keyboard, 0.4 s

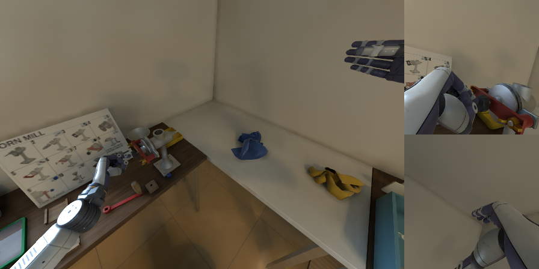R 356 48 358, -79 2 62, 62 4 79, 96, tips 15 -12 123, 21 106 124, 4 106 125, -13 107 122, -28 104 102. L -303 428 361, 48 36 80, 60 53 -60, 0, tips 23 -46 82, 17 -51 126, 6 -43 78, -10 -40 67, -23 -38 62. Head -2 40. Camera 620, 0 64 77, 100 0 0

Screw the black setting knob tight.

L> a3 r4 s2 q2 l8 thumb -1 1 -1 index -1 0 0 little 0 0 -1
